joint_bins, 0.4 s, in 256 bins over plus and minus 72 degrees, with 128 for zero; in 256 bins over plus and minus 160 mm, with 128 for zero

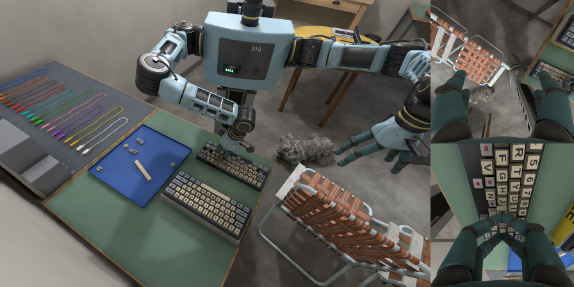R joints 93 11 -110 103 -85 85 -68, 349 -29 59, -10 -24 -97, 92 -38 0, 0, tips 19 -7 131, 19 7 131, -19 5 131, -19 -6 131. L joints 120 58 -103 86 -75 103 -62, 497 341 298, 0 0 -100, 0 -100 0, 112, tips 19 66 131, 19 -66 131, -19 -66 131, -19 66 131. Torso joints 699. Base. Camera 834 -35 688, -64 -4 -77, -13 99 6

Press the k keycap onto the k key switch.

126 128 126 127 127 126 129 0 128 128 128 128 128 128 128 128 128 128 128 128 128 128 128 128 128 128 128 255 128 128 128 128 128 128 128 128 128 128 128 128 128 128 128 128
